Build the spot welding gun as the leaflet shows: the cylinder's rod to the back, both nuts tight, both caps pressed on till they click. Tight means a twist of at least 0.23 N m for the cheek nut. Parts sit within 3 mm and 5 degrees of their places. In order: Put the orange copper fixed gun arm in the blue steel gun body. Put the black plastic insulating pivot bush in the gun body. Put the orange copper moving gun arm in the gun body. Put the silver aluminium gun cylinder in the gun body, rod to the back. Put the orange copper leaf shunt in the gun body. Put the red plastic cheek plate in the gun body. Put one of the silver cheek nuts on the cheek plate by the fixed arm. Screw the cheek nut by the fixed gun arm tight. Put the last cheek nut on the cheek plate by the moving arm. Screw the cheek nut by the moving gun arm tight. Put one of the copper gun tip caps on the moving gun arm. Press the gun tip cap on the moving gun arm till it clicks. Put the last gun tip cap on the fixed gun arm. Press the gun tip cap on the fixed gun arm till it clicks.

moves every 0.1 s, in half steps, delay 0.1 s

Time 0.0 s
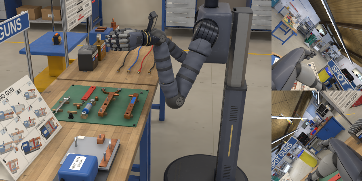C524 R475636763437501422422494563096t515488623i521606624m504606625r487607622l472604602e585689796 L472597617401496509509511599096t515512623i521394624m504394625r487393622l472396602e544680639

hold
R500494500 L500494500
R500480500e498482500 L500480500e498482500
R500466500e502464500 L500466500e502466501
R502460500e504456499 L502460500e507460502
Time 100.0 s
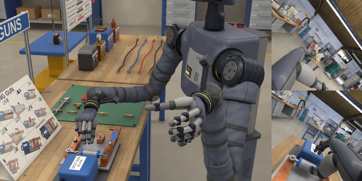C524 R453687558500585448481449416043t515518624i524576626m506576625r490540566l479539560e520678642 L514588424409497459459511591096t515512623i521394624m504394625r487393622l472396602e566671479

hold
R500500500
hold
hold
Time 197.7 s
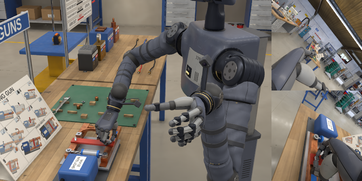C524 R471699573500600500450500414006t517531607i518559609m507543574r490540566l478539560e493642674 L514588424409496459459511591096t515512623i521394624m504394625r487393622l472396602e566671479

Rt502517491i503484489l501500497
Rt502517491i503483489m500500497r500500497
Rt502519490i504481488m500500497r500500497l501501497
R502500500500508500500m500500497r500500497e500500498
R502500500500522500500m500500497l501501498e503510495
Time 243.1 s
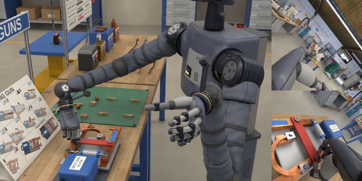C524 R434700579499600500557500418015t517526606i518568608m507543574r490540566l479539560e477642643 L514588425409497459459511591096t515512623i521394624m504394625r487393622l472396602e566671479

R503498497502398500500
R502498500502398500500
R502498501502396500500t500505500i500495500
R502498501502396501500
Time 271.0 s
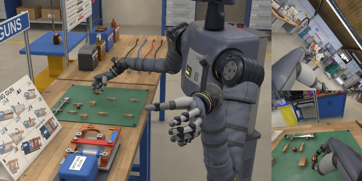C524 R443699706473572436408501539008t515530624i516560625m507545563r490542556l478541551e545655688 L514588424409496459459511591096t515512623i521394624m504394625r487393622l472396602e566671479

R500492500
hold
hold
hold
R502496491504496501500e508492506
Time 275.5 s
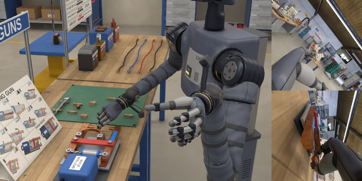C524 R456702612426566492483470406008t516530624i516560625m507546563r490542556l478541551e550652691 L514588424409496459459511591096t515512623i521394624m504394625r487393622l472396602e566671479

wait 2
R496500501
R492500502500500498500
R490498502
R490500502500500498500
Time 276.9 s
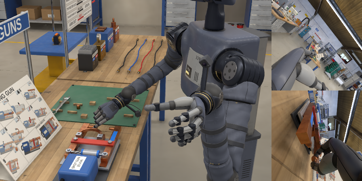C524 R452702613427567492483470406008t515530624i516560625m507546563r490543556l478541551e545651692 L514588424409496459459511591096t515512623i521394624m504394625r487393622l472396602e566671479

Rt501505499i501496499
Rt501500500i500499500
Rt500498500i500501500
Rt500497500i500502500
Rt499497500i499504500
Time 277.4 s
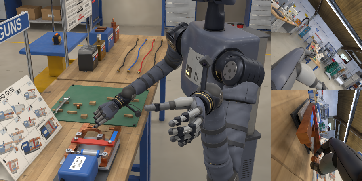C524 R452702613427567492483470406010t516529625i516561626m507546563r490543556l478541551e545651692 L514588424409496459459511591096t515512623i521394624m504394625r487393622l472396602e566671479

Rt499493500i499509500m500500502r500499502l500499501
Rt499495500m500497504r500498504l500499504
Ri500506500m500499504r500499503l500499503
Rm500499507r500499506l501499506
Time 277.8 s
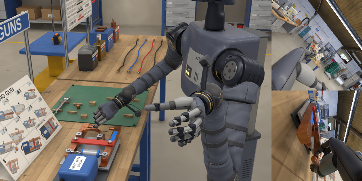C524 R452702613427567492483470406020t515523625i515570626m507544566r490541559l478540553e545651692 L514588424409496459459511591096t515512623i521394624m504394625r487393622l472396602e566671479

Rm500500506l501499504
R500498500m500500506r500499505l501499504
R504494501m500500502r500500502
R511486502m500500502r500500502
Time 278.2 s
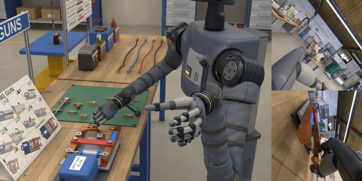C524 R452702613427567492483470406021t515522624i515572626m507544573r490540565l479539559e545650692 L514588424409496459459511591096t515512623i521394624m504394625r487393622l472396602e566671479

R515478503l500500501
R517470502500500498500
R515464501499502496500
R508462500498506492500t500492500i500508500
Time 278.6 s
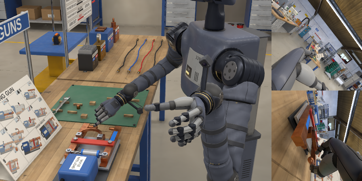C524 R454698614427568492483470406021t515522624i515572626m507543574r490540566l479539560e548648693 L514588424409496459459511591096t515512623i521394624m504394625r487393622l472396602e566671479

R502466500495510487500t500484500i500516500
R498472500491514480500t500477500i500523500
R494480499488520474500t500481500i500519500
R490484500487522470500
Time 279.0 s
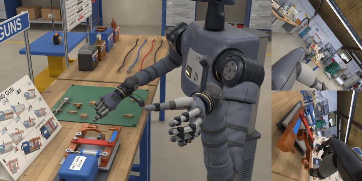C524 R455690614435576494471468410048t515504625i515591626m507543574r490540566l479539560e550650692 L514588424409496459459511591096t515512623i521394624m504394625r487393622l472396602e566671479

R489486498487522470500
R492488500487522470500
R492492500485522471500
R490494500485520473500
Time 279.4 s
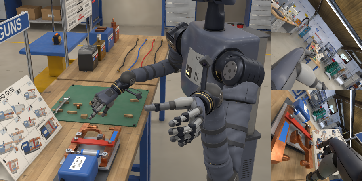C524 R454688614453588495449468420060t515496625i515598626m507543574r490541566l479539560e548655688 L514588424409497459459511591096t515512623i521394624m504394625r487393622l472396602e566671479

R490496502483520473500
R490498502483522473500
R490500502483522473500
R490498502481522474500
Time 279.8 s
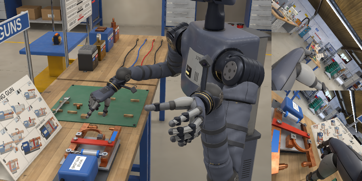C524 R453688614468594490433470432060t515496625i515598626m507543574r490541566l479539560e545658685 L514588424409496459459511591096t515512623i521394624m504394625r487393622l472396602e566671479

R490498502480522476500
R490500502480524476500
R490500502480524476500
R492500502478524478500e500522473
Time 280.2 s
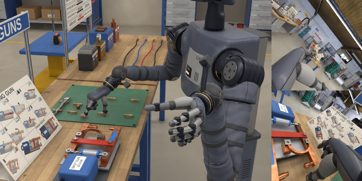C524 R451688614484597480418476449060t515496625i515598626m507543574r490541566l479539560e543662681 L514588424409496459459511591096t515512623i521394624m504394625r487393622l472396602e566671479

R490500502479524480500e504522472
R491502504479524480500e502520475
R491500504479526482500
R491502504479528482500
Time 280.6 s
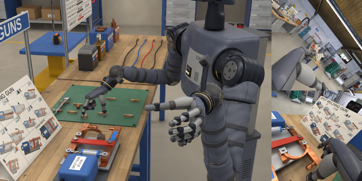C524 R450688614495593464406484471060t515496625i515598626m507543574r490541566l479539560e544668674 L514588424409497459459511591096t515512623i521394624m504394625r487393622l472396602e566671479

R490502502478528485500
R490504502478528487500
R490508502480530486500
R492518502481530488500
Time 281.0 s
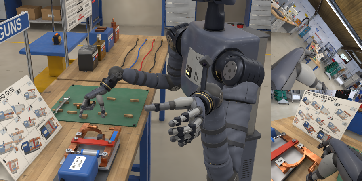C524 R448688614496587451401491491060t515496625i515598626m507543574r490541566l479539560e545671669 L514588424409497459459511591096t515512623i521394624m504394625r487393622l472396602e566671479

R493528504481530490500
R495528503486524493500
R496522501491518496500
R498514500495510497500
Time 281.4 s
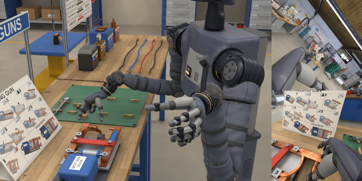C524 R446693614491580441401499514060t515496625i515598626m507543574r490541566l479539560e550676659 L514588424409497459459511591096t515512623i521394624m504394625r487393622l472396602e566671479

R498506500498504499500
hold
hold
hold
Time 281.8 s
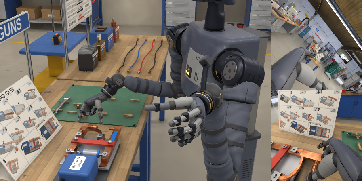C524 R445694614490579440401500517060t515496625i515598626m507543574r490541566l479539560e550677658 L514588424409496459459511591096t515512623i521394624m504394625r487393622l472396602e566671479

hold
R502506500
R502514500
R500522500
R500528498
R500530500498500500500
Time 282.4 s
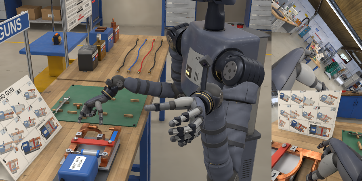C524 R446697614490579440401500517060t515496625i515598626m507543574r490541566l479539560e551677658 L514588424409496459459511591096t515512623i521394624m504394625r487393622l472396602e566671479

R500526500
R500518500500500500500
R502510500
hold
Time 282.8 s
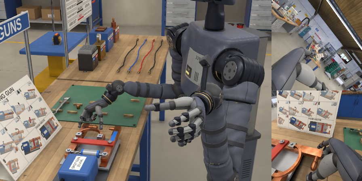C524 R446703614490579439401500517060t515496625i515598626m507543574r490541566l479539560e552677657 L514588424409496459459511591096t515512623i521394624m504394625r487393622l472396602e566671479

R500502500
Rt500503500i500497500
Rt500511500i500489500
hold
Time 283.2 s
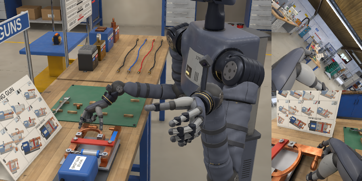C524 R446703614490579439401500517054t515500625i515593626m507543574r490541566l479539560e552677657 L514588424409496459459511591096t515512623i521394624m504394625r487393622l472396602e566671479

Rt500510499i500491499
Rt500509500i500503500
Rt501505500i501494500m500500499r500500499l500500499
Rt501516500i501481500m500500497r500500497l501500497
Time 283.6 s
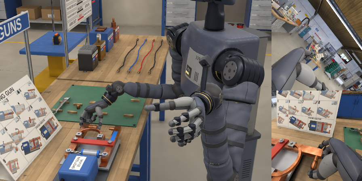C524 R446703614490579439401500517044t515508624i515590626m507543574r490541566l479539560e552677657 L514588424409497459459511591096t515512623i521394624m504394625r487393622l472396602e566671479

Rt502528496i502468496
Rt502532495i503466495m500500497r500500497
Rt502535493i503465493m500500497r500500497l501500497
Rt502535493i503465493m500500497
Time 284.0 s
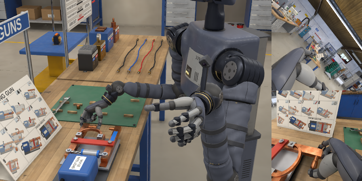C524 R445703614490579439401500517040t515510625i515586626m507544570r490540562l479539556e552677657 L514588424409497459459511591096t515512623i521394624m504394625r487393622l472396602e566671479

Rm500500497r500500497
Rm500500497r500501497l500500498
Rm500500497l500500498
Rm500500497r500501497l500501498
Rm500500497
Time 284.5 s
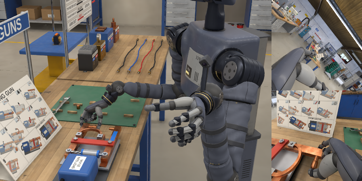C524 R445703614490579439401500517040t515511625i515586626m507544566r490541558l479539553e552677657 L514588424409496459459511591096t515512623i521394624m504394625r487393622l472396602e566671479

Rm500501498r500501498l500501499
Rm500501498l500501499
Rm500501499r499501499
Rr499501499l500501499
hold
hold
hold
hold
hold
Rt502534493
hold
hold
hold
hold
hold
hold
Rt501534493
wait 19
Ri504464493
hold
hold
hold
hold
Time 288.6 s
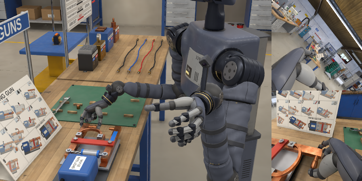C524 R445703614489579439401500517040t515511625i515586626m507545563r490543556l478541551e553677657 L514588424409497459459511591096t515512623i521394624m504394625r487393622l472396602e566671479

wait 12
Rt500518498i501482499
Rt499500500i500499500
Rt500498500i500501500
Rt500497500i500502500
Rt500497500i500503500
Rt500490500i500508500m500499503r500499502l500499501
Rt500489500i500510500m500499507r501497503l501497503
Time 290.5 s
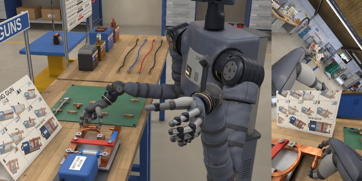C524 R446703614490579439401500517046t515507625i515590626m507545563r490543556l478541551e552677657 L514588424409496459459511591096t515512623i521394624m504394625r487393622l472396602e566671479

Rt500492500i500505500m500498507r500498506l501498505
Rm500499507r500499504
Rm500500505r500500503
Rr500500502l500501503
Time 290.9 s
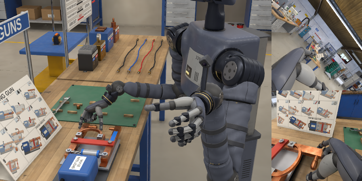C524 R446703614490579439401500517058t515497625i515597626m507543571r490540561l479539556e552677657 L514588424409496459459511591096t515512623i521394624m504394625r487393622l472396602e566671479

Rr500500502l500500504
Rr500500502l500500503
Rr500500502
Rm500500501r500500502
Rr500500502
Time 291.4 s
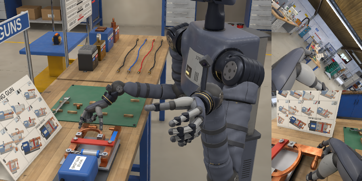C524 R446703614490579439401500517058t515497625i515597626m507543574r490540565l478539559e552677657 L514588424409496459459511591096t515512623i521394624m504394625r487393622l472396602e566671479

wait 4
R500496500
R500490500
R500480502
R499470502
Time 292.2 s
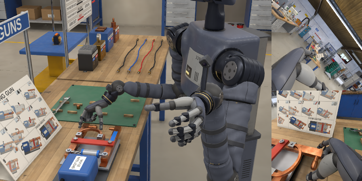C524 R446702614490579439401500517058t515497625i515597626m507543574r490540566l478539559e552677657 L514588424409496459459511591096t515512623i521394624m504394625r487393622l472396602e566671479

R492462502
R480456503
R466456504
R456460506
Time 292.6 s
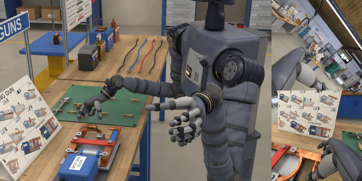C524 R443693615489579439401500517058t515497625i515597626m507543574r490540566l478539559e546677659 L514588424409496459459511591096t515512623i521394624m504394625r487393622l472396602e566671479

R458470506
R470478505
R482488504
hold
